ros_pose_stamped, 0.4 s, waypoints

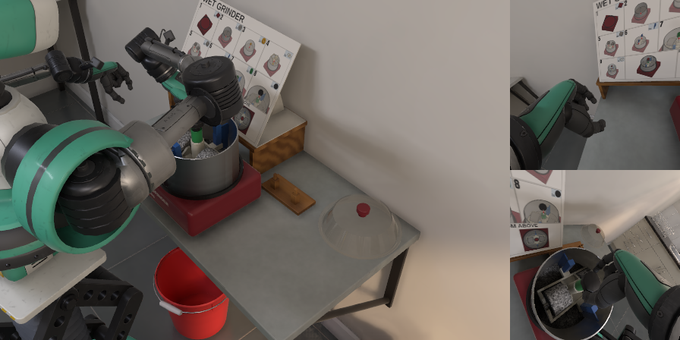R 483 7 266, 0 0 -100, 37 -93 0, 31, tips 18 15 125, 16 76 125, 7 45 63, -10 43 56, -22 42 51. L 527 320 196, 31 -29 -91, -92 -33 -20, 24, tips 15 -20 124, 15 -74 125, 6 -43 74, -10 -41 66, -21 -39 60. Base. Camera -284 -747 1050, 60 45 -67, 60 -80 0
right_pose: {position: {x: 0.4829, y: 0.0067, z: 0.2657}, orientation: {x: -0.982, y: -0.187, z: 0.001, w: 0.000}}
right_gripper: {position: 0.0309}
right_thumb: {thumb_x: 0.0177, thumb_y: 0.0147, thumb_z: 0.1245}
right_index: {index_x: 0.0158, index_y: 0.0762, index_z: 0.1250}
right_middle: {middle_x: 0.0066, middle_y: 0.0449, middle_z: 0.0630}
right_ring: {ring_x: -0.0099, ring_y: 0.0432, ring_z: 0.0561}
right_little: {little_x: -0.0218, little_y: 0.0416, little_z: 0.0510}
left_pose: {position: {x: 0.5267, y: 0.3198, z: 0.1956}, orientation: {x: 0.787, y: -0.577, z: 0.215, w: 0.028}}
left_gripper: {position: 0.0241}
left_thumb: {thumb_x: 0.0151, thumb_y: -0.0197, thumb_z: 0.1240}
left_index: {index_x: 0.0149, index_y: -0.0742, index_z: 0.1251}
left_middle: {middle_x: 0.0064, middle_y: -0.0432, middle_z: 0.0741}
left_ring: {ring_x: -0.0100, ring_y: -0.0405, ring_z: 0.0658}
left_little: {little_x: -0.0215, little_y: -0.0388, little_z: 0.0597}
base: {forward: 0.0000, left: 0.0000, turn_left: 0.000}

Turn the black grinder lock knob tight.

right_pose: {position: {x: 0.4820, y: 0.0063, z: 0.2641}, orientation: {x: -0.794, y: -0.608, z: 0.002, w: -0.002}}
right_gripper: {position: 0.0338}
right_thumb: {thumb_x: 0.0157, thumb_y: 0.0127, thumb_z: 0.1245}
right_index: {index_x: 0.0148, index_y: 0.0796, index_z: 0.1250}
right_middle: {middle_x: 0.0066, middle_y: 0.0435, middle_z: 0.0736}
right_ring: {ring_x: -0.0098, ring_y: 0.0404, ring_z: 0.0642}
right_little: {little_x: -0.0216, little_y: 0.0393, little_z: 0.0559}
left_pose: {position: {x: 0.5267, y: 0.3199, z: 0.1956}, orientation: {x: 0.787, y: -0.577, z: 0.215, w: 0.028}}
left_gripper: {position: 0.0242}
left_thumb: {thumb_x: 0.0152, thumb_y: -0.0195, thumb_z: 0.1240}
left_index: {index_x: 0.0148, index_y: -0.0736, index_z: 0.1251}
left_middle: {middle_x: 0.0064, middle_y: -0.0433, middle_z: 0.0742}
left_little: {little_x: -0.0212, little_y: -0.0388, little_z: 0.0598}
base: {forward: 0.0001, left: 0.0000, turn_left: 0.000}
